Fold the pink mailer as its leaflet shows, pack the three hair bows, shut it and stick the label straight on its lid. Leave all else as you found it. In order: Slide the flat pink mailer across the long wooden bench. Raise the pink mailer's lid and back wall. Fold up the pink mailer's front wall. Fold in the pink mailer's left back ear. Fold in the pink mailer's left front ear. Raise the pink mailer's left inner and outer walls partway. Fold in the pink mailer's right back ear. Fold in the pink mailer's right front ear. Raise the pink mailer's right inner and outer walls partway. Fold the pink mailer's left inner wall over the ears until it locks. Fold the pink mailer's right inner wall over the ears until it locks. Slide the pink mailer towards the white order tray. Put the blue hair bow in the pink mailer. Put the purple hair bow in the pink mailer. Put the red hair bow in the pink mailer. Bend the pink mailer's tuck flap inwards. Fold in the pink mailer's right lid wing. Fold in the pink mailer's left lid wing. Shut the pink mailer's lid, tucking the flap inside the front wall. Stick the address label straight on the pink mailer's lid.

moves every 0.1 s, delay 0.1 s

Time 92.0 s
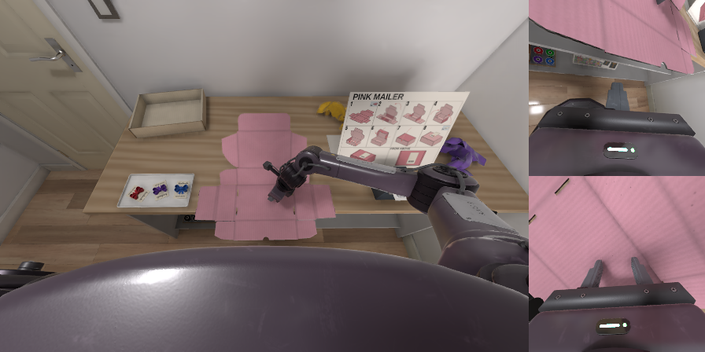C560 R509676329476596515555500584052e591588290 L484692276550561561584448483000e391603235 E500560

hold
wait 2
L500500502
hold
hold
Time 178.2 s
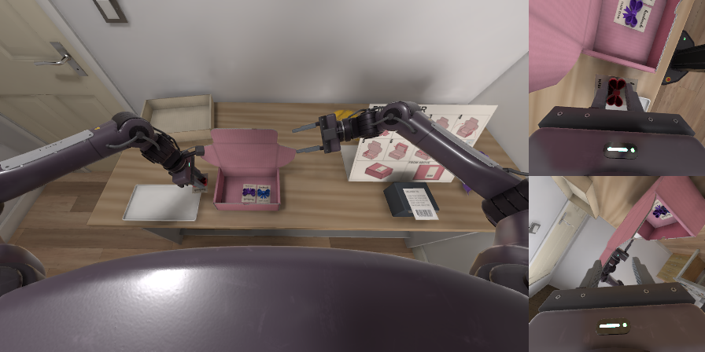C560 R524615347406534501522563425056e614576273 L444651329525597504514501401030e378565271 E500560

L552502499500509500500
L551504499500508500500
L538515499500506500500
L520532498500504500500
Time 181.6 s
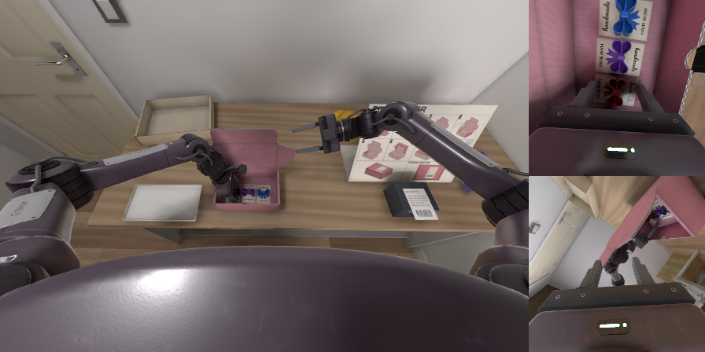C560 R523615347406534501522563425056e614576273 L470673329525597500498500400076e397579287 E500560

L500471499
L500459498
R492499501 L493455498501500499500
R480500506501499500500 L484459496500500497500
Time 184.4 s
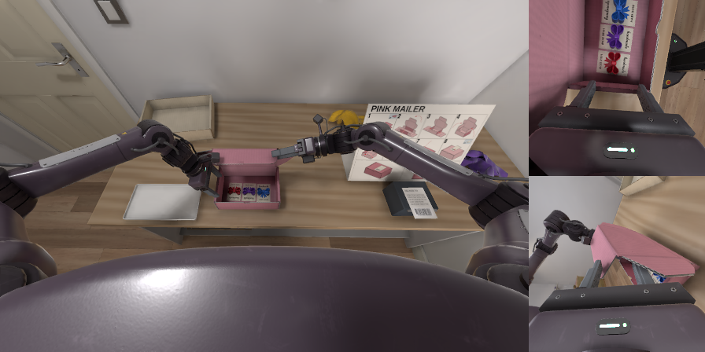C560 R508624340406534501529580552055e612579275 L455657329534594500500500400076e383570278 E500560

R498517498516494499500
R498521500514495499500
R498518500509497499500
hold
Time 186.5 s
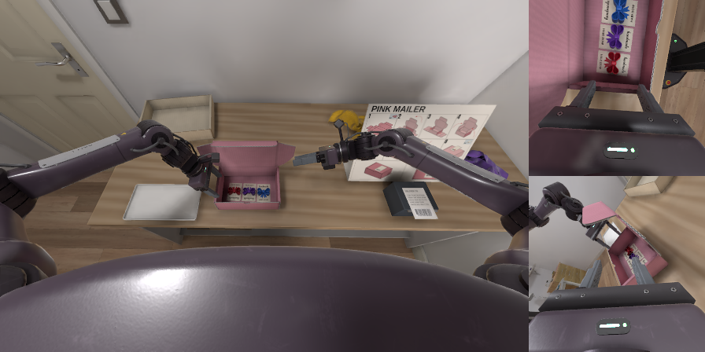C560 R524627337406534501526568569056e618574268 L455657328534594500500500400076e383570278 E500560

R500500501501499500511
R503501504506496497500
R506503508511493494500
R507503510513492493500
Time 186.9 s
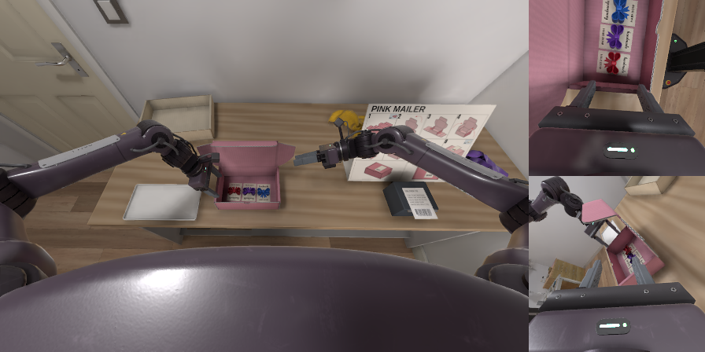C560 R526628339408538499524560576067e617573271 L455657329534594500500500400076e383570278 E500560

R507503510513491493500
R508503510514491492500
R508503511514492492500
R508503510513492493500
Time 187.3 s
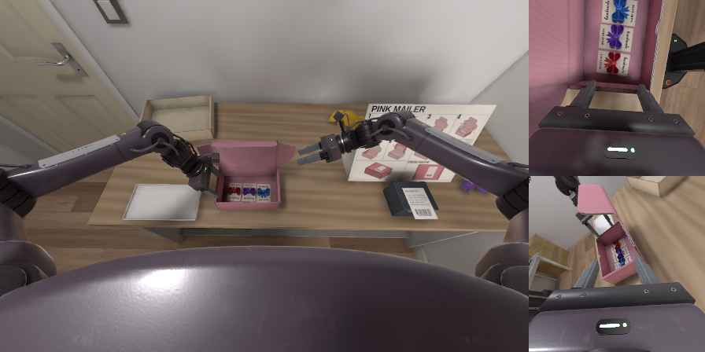C560 R529629343413549496519540590067e615569276 L455657328534594500500500400076e383570278 E500560

R509503510513492493500
R508503511514492493500
R508503512514491493500
R508504513513491492500e494487512
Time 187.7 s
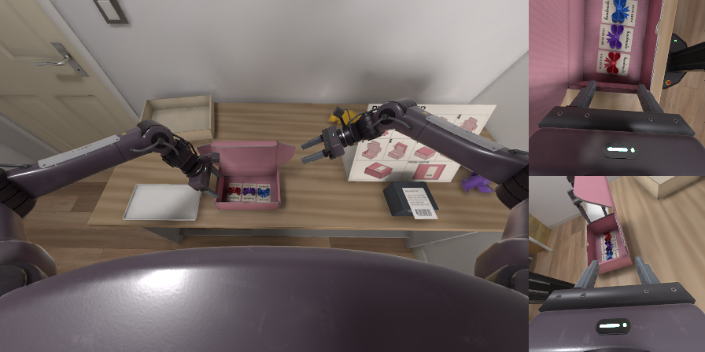C560 R534631348419559497509518598067e613565280 L455657328534594500500500400076e383570278 E500560

R507505518513492492500
R504507528511494494500
R499509536508495496500
R489511536
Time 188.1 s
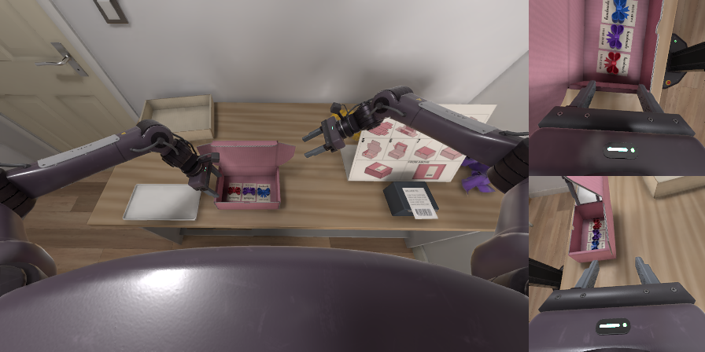C560 R536633359425566499500501600067e606562289 L455657328534594500500500400076e383570278 E500560

R479512530501500499500
R471512514
R469510496
R480505480501500502500
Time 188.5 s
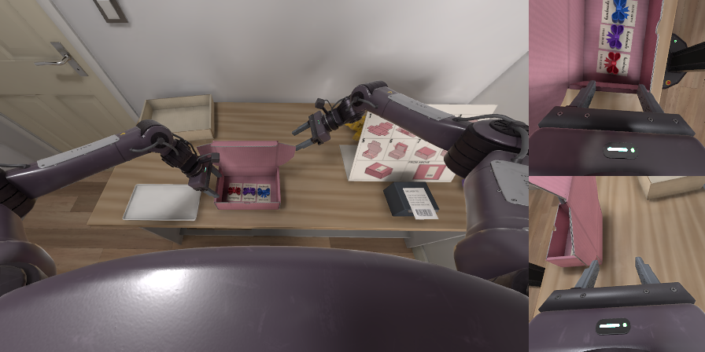C560 R526638366426567499500501600067e597564296 L456657328534594500500500400076e383570277 E500560

R493501471501500504500
R496500467500501505500
R490499469499500506500
R478499477499499507500 L501512498
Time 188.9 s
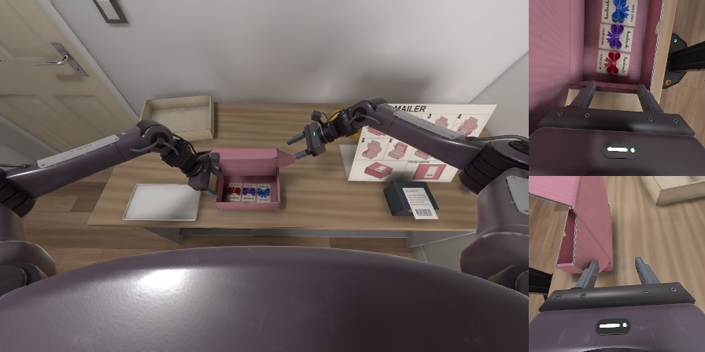C560 R521639353421562500500500600066e606569287 L455657328534594500499500400076e382570277 E500560

R468500486500500507500
R463500496500500507500
R464500503499500506500e483509511 L501512498
R468501504500500505500
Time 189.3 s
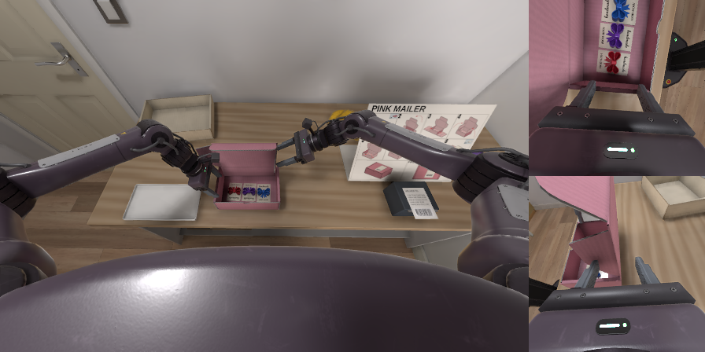C560 R507639350416554499499500600067e602574288 L455657328534594500499500400076e383570278 E500560

R475503503500500504500
R486503502500501503500
hold
hold
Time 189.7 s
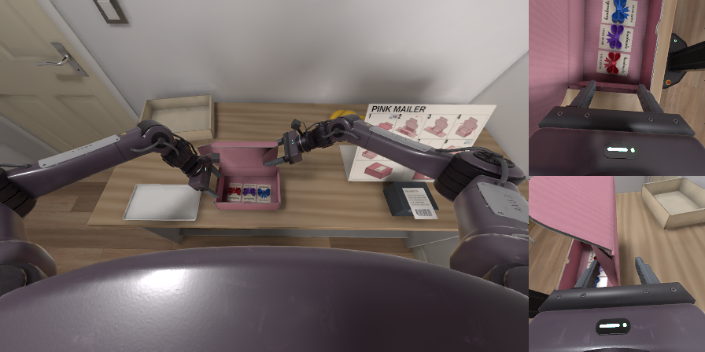C560 R500640351413550500500500600067e599577290 L456657328534594500499500400076e383570277 E500560

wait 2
R499500500500500500460
R499500500500500500460
R499500500500500500460
hold
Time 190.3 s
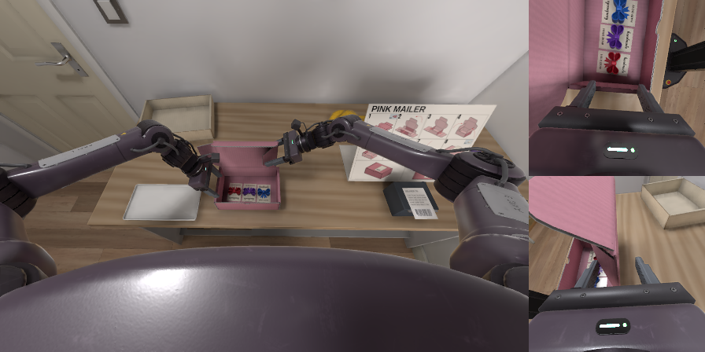C560 R500640351413550500500500600066e599577290 L455657328534594500499500400076e383570278 E500560

R500501501500500499460
R500501501500500499472
hold
hold
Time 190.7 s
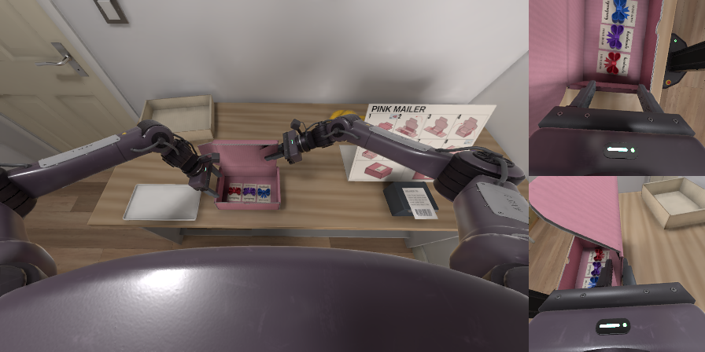C560 R500640351414550499499500600010e599577290 L456657328534594500499500400076e383570278 E500560

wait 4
R501500500
hold
hold
R502500501500501501540
R503500501500502501540
R506498495500501500540
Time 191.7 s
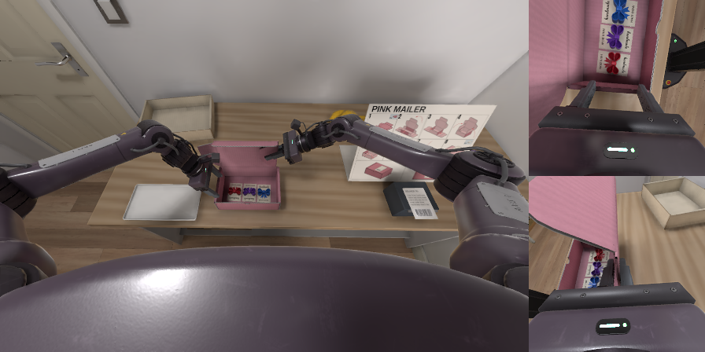C560 R501640351413550500500500600010e600577290 L456657328534594500499500400076e383570278 E500560

R509496489500501500540
R515492487500501501540
R520489487500500501531
R527484493
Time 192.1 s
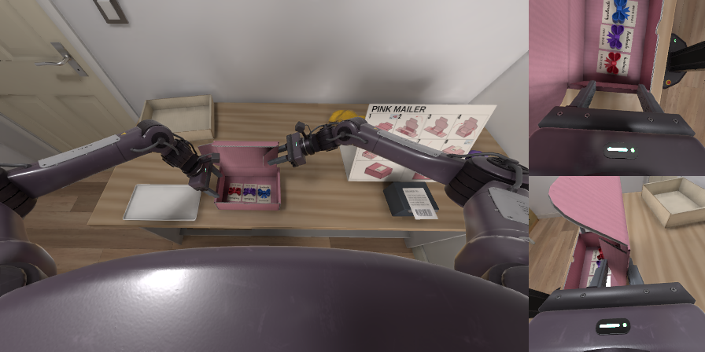C560 R505637346413550501501500600047e606575284 L456657328534594500499500400076e383570277 E500560

R530482498
R526484500
R518489500
R509495500
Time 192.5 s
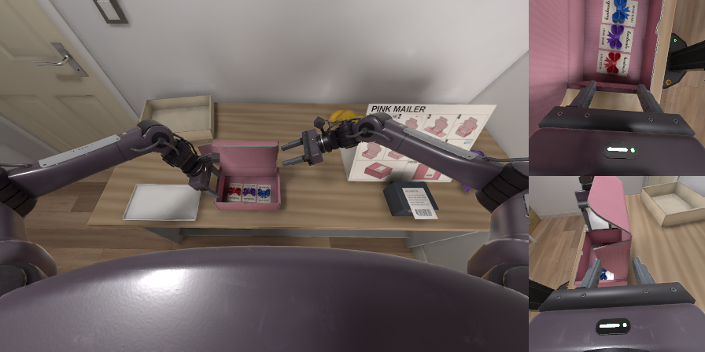C560 R517630345413549501501500600056e612571279 L455657328534594500499500400076e383570278 E500560

R502498500
hold
hold
hold
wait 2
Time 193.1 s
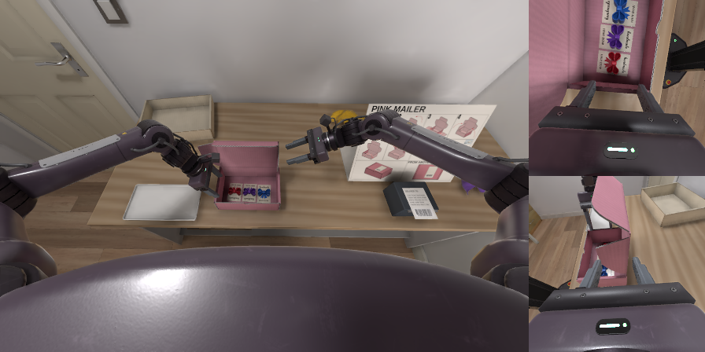C560 R519630345413549500501500600056e613570279 L456657328534594500499500400076e383570278 E500560

R498499500
hold
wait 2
R497503492494503501460 L499512497500499500491
R494506485487507502460
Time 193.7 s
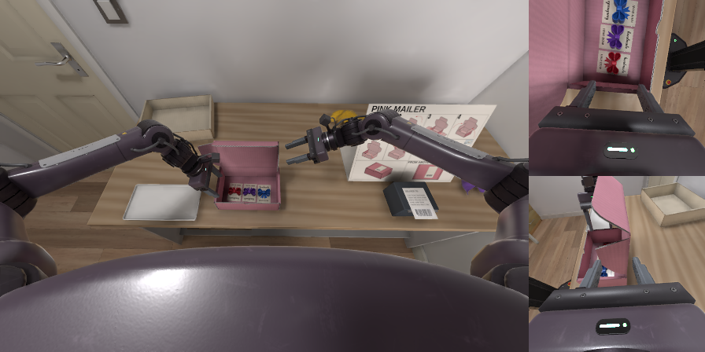C560 R518629345413549500501502600056e613571278 L456657328534594500499500400076e383570277 E500560

R493507482484508503460
R493506483484508504500
R493507483484508504460
R493506483484507504468e503506492
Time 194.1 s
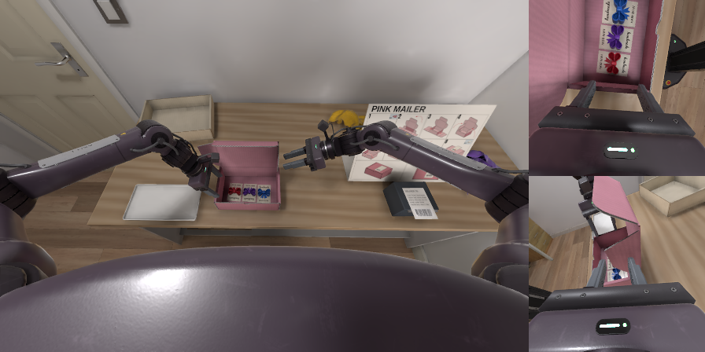C560 R516632337410544500513526596025e615575273 L456657328535594500499500400076e383570277 E500560

R493507483484507504500e503505492
R493507484484508503500 L499513498501500501500
R493506484484508503500
R493506483485507504500
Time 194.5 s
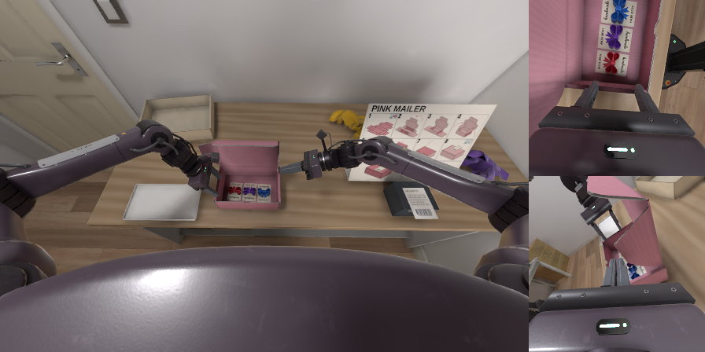C560 R513635330408539500521549584000e616577269 L456657328535594500499500400067e383570278 E500560

R493506483485507504500
R493507484484508503500 L499511498
R493507484484508503500 L499503498
R494506484485508504500 L497494499
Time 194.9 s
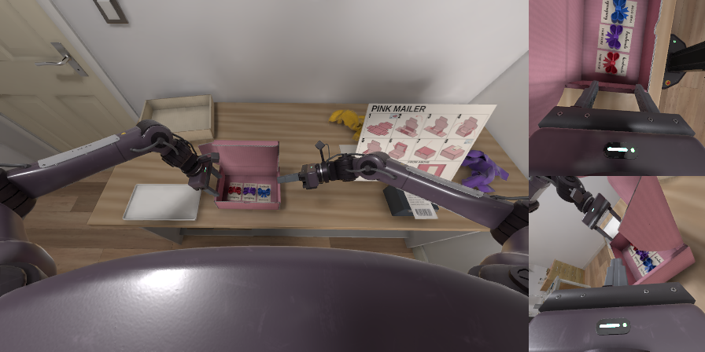C560 R510638323406535502526567569000e617580265 L456657328535594500499500400067e383570278 E500560

R493505483485508504500 L489488501501500499500
R494505481484507504500 L479483505501500496500
R494507481484507504500 L475479514500500490500
R493508484485508503500 L474475524500500485500
